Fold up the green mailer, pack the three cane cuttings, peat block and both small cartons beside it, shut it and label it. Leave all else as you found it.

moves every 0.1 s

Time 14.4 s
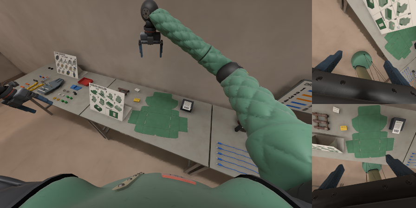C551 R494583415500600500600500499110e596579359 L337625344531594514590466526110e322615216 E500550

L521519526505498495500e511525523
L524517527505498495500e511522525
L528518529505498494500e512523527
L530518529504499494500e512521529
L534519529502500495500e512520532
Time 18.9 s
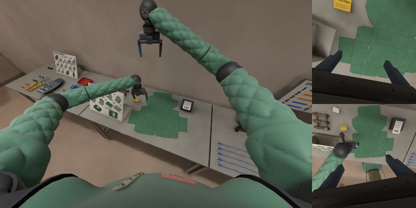C551 R492582413500600500600500499110e594578358 L465685414508600498598492483110e368606332 E500550

L500500500e510498508
L501498501501500501500e510499507
L501499500500500501500e510500507
L501499500500500501500
L501498499
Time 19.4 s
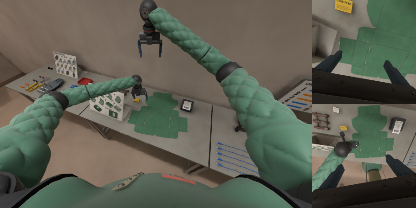C551 R492583413500600500600500499110e594578358 L465686415505600499598495483110e369604333 E500550

hold
hold
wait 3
L501497498
hold
hold
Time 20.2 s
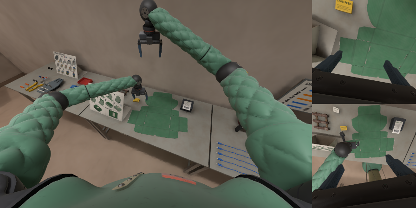C551 R492583413500600500600500499110e594578358 L465685415505600499598495483110e368603333 E500550

hold
R513524497500501500470e521491496 L501504501500500500470
R525549497500502501500e545481490 L502509502
R533559497500502501500e549479487 L503512503
R533557497500502501500e536496487 L503511504
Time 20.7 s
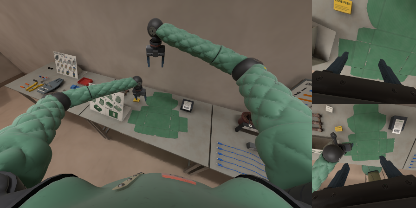C551 R502603413500600500600500497080e610571354 L466690416505600499598494483080e370605334 E500550

R531560497500503502500e527517486 L501512503
R529560496 L500511503
R528558496500502501500 L500511504
R528558496500502501500 L501512503
R528556496500502501500 L501511503
